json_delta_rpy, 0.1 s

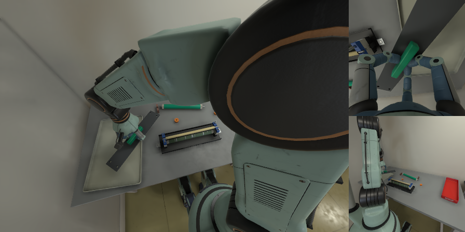R 307 314 111, 0 0 -100, 68 73 0, 9, tips 0 -22 132, 5 6 132, -6 6 132. Base. Head -14 56. Camera 51 193 591, 54 -14 -83, -24 -97 0

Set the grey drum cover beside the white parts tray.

{"arm": {"position": {"x": 2.1, "y": 23.6, "z": -4.6}, "rotation": {"roll": 0.0, "pitch": 0.0, "yaw": 4.1}, "grip": 0.00}}
